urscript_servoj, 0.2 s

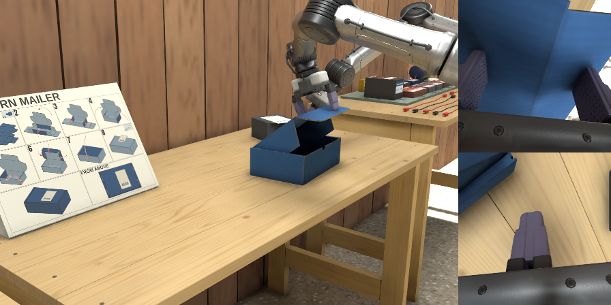R joints 110 35 -129 103 78 -36 10, 596 -159 111, 43 26 -87, 84 -47 28, 0. L joints 110 7 -119 79 133 -80 -34, 510 -6 174, -34 1 -94, -94 2 34, 94. Torso joints 249. Camera -43 1379 451, 51 -82 -26, -85 -52 0
servoj([1.9162, 0.6164, -2.2586, 1.7920, 1.3613, -0.6215, 0.1791]) # right
rq_move(255) # right
servoj([1.9134, 0.1198, -2.0822, 1.3742, 2.3285, -1.3969, -0.5951]) # left
rq_move(1) # left
set_torso([0.249])

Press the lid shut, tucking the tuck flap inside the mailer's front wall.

servoj([1.8228, 0.5138, -2.1437, 1.5557, 1.6883, -0.8363, -0.2871]) # right
servoj([1.9128, 0.1213, -2.0821, 1.3751, 2.3298, -1.3974, -0.5953]) # left
